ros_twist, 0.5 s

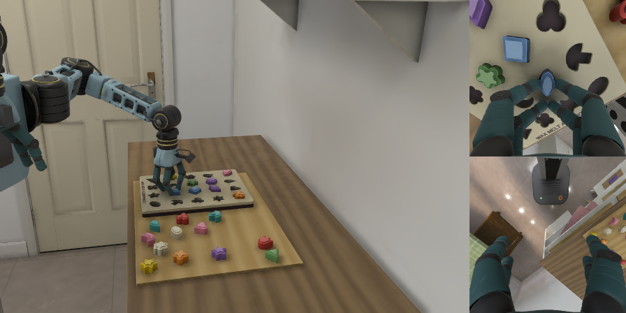R 283 -38 1220, 0 0 -100, 0 100 0, 112, tips 19 -66 131, 19 66 131, -19 66 131, -19 -66 131. L 192 531 945, 0 0 -100, 3 -100 0, 20, tips 19 17 131, 19 -19 131, -19 -7 129, -19 8 128. Base. Camera 943 -433 1513, -45 82 -36, 88 48 2

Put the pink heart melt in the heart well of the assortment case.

right_twist: {linear: {x: 0.000, y: 0.000, z: 0.000}, angular: {x: 0.00, y: 0.00, z: 0.00}}
right_gripper: {position: 0.112}
right_thumb: {thumb_x: 0.000, thumb_y: 0.000, thumb_z: 0.000}
right_index: {index_x: 0.000, index_y: 0.000, index_z: 0.000}
right_middle: {middle_x: 0.000, middle_y: 0.000, middle_z: 0.000}
right_ring: {ring_x: 0.000, ring_y: 0.000, ring_z: 0.000}
left_twist: {linear: {x: 0.042, y: -0.029, z: 0.037}, angular: {x: 0.00, y: 0.04, z: 0.04}}
left_gripper: {position: 0.025}
left_thumb: {thumb_x: 0.000, thumb_y: 0.003, thumb_z: 0.001}
left_index: {index_x: 0.000, index_y: -0.001, index_z: 0.000}
left_middle: {middle_x: 0.000, middle_y: -0.020, middle_z: 0.005}
left_ring: {ring_x: 0.000, ring_y: 0.018, ring_z: 0.005}
cmd_vel: {linear: {x: 0.000, y: 0.000}, angular: {z: 0.000}}
